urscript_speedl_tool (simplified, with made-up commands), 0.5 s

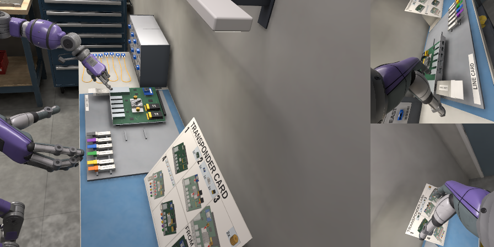R -195 401 453, 72 27 65, 57 30 -76, 96, tips 15 -12 123, 21 106 124, 4 106 125, -13 107 122. L -299 734 1184, 27 92 28, -79 5 61, 69, tips 15 12 123, 15 -101 125, 7 -44 74, -10 -40 66. Base. Camera 815, 7 61 79, 99 -11 0

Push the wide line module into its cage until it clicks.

right: speedl(in_tool([0.000, 0.000, 0.000, 0.00, 0.00, 0.00]), a=5)
right: rq_move(0)
right: set_thumb([0.000, 0.000, 0.000])
right: set_index([0.000, 0.000, 0.000])
right: set_middle([0.000, 0.000, 0.000])
right: set_ring([0.000, 0.000, 0.000])
left: speedl(in_tool([0.019, 0.017, -0.005, -0.25, 0.41, -1.12]), a=5)
left: rq_move(69)
left: set_thumb([0.000, 0.000, 0.000])
left: set_index([0.000, 0.000, 0.000])
left: set_middle([0.000, 0.000, 0.000])
left: set_ring([0.000, 0.000, 0.000])
set_base([0.000, 0.000, 0.000])
